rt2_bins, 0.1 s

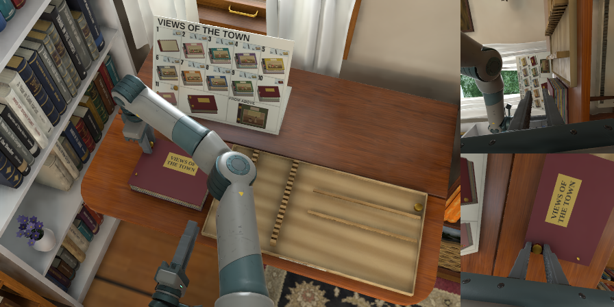R 773 -166 62, 0 -1 -100, -85 52 -1, 28. L 462 -212 94, 80 -60 1, -3 -6 -100, 24. Base. Camera -27 -204 1305, 48 -12 -87, -32 -94 -4

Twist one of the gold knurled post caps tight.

0 128 128 128 129 128 167 199 128 128 128 128 128 128 206 128 128 128
